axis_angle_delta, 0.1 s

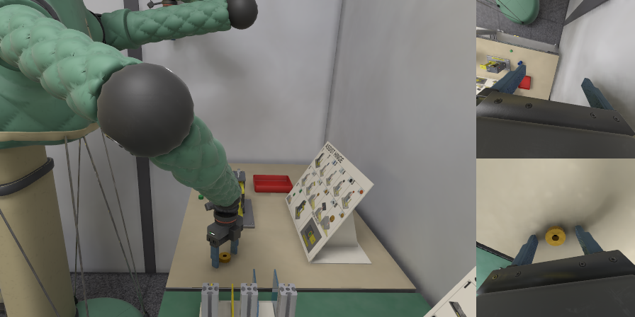R 581 -207 15, 0 0 -100, 64 77 0, 74. L 302 575 642, 0 0 -100, 0 100 0, 110. Base. Camera 586 -992 602, 3 94 -33, 100 -2 3

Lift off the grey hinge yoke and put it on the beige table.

right position: 0.0 0.0 1.6; rotation: 0.04 0.04 -1.00 1.5
left position: 0.0 0.0 0.0
base: 0.0 0.0 0.0
